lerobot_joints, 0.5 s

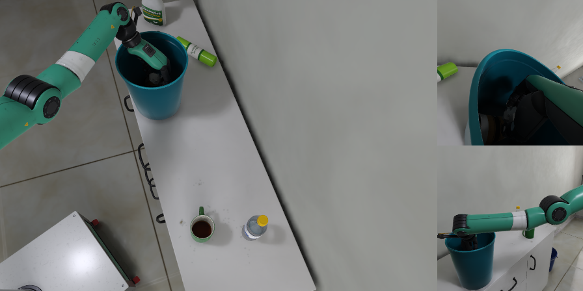R joints -26 60 30 -35 -94 94, 805 226 158, -4 2 -100, 36 -93 -3, 39, tips 22 26 153, 30 84 154, 6 88 154. Camera 434 -419 1161, 33 26 -91, 75 -65 9
{"j1.pos": -26.2, "j2.pos": 59.8, "j3.pos": 29.8, "j4.pos": -34.8, "j5.pos": -94.0, "j6.pos": 93.6, "grip.pos": 33, "thumb_x.pos": 21.5, "thumb_y.pos": 26.1, "thumb_z.pos": 153.4, "index_x.pos": 29.7, "index_y.pos": 84.0, "index_z.pos": 154.5, "middle_x.pos": 5.7, "middle_y.pos": 87.7, "middle_z.pos": 154.3}

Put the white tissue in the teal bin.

{"j1.pos": -26.5, "j2.pos": 64.5, "j3.pos": 34.2, "j4.pos": -36.7, "j5.pos": -104.9, "j6.pos": 85.0, "grip.pos": 73, "thumb_x.pos": 21.4, "thumb_y.pos": 2.2, "thumb_z.pos": 153.5, "index_x.pos": 29.8, "index_y.pos": 112.7, "index_z.pos": 154.6, "middle_x.pos": 5.7, "middle_y.pos": 113.2, "middle_z.pos": 154.4}
